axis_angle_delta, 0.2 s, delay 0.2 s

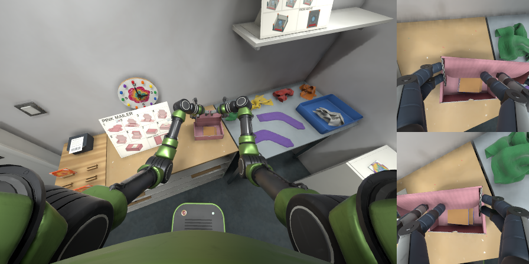R 723 -127 973, 41 20 -89, 10 -98 -18, 66, tips 0 -42 146, 12 42 147, -12 40 147. L 715 -3 974, 43 -15 -89, 4 -98 18, 67, tips 0 42 146, 12 -44 146, -12 -41 146. Base. Camera 105 1 1686, 55 1 -83, 1 -100 0

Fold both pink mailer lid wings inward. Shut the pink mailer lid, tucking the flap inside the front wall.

right position: -0.1 -0.2 0.1; rotation: 0.75 0.18 0.64 5.6; gripper: 6.4; thumb: 0.0 -0.1 0.0; index: 0.0 -0.2 0.0; middle: 0.0 -0.4 0.0
left position: 0.1 -0.1 -0.2; rotation: -0.78 -0.01 -0.62 0.2; gripper: 5.2; thumb: 0.0 0.1 -0.1; index: 0.0 0.6 0.0; middle: 0.0 0.5 0.0
base: 0.0 0.0 0.0
